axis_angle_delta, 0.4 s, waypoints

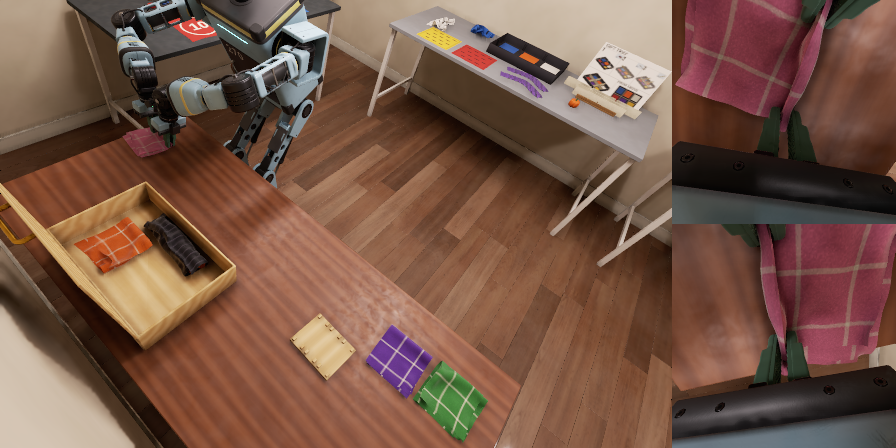R 493 -80 17, 7 7 -99, 100 0 7, 9. L 500 26 19, 7 -9 -99, -100 0 -7, 11. Base. Camera 1056 1096 1005, -57 -29 -76, -63 75 19

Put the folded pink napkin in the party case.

right position: 7.7 -0.1 13.6; rotation: 0.03 -1.00 0.00 12.8; gripper: 0.6
left position: 7.0 0.0 13.4; rotation: 0.00 -1.00 -0.01 12.7; gripper: 0.5
base: 0.0 0.0 0.0
